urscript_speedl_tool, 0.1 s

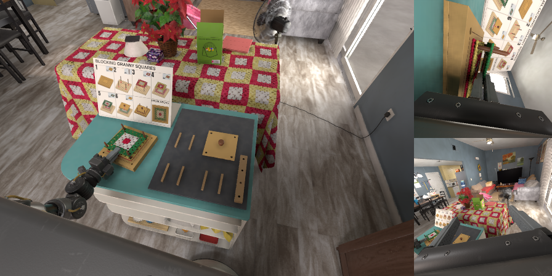R 520 182 210, -25 7 97, 96 -6 26, 110. L -402 724 495, 39 10 92, 4 -100 9, 5. Base. Camera 1584, 0 79 62, 100 0 0

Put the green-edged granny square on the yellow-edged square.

speedl(in_tool([0.000, 0.000, 0.000, 0.00, 0.00, 0.00]), a=5) # right
rq_move(0) # right
speedl(in_tool([0.000, 0.000, 0.000, 0.00, 0.00, 0.00]), a=5) # left
rq_move(217) # left
set_base([0.000, 0.000, 0.00])
